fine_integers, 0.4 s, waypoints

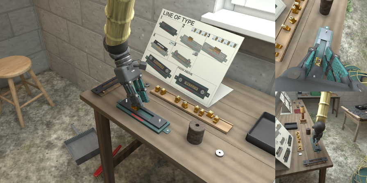R 710 -319 830, -2 -50 -87, -100 5 -1, 22. Base. Camera 150 -764 1416, 62 50 -61, 63 -77 0
70964,-31885,83021,18722,-19806,5099,2208,0,0,0

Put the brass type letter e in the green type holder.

75126,-37686,86545,20188,-19885,6184,2209,0,1,-5
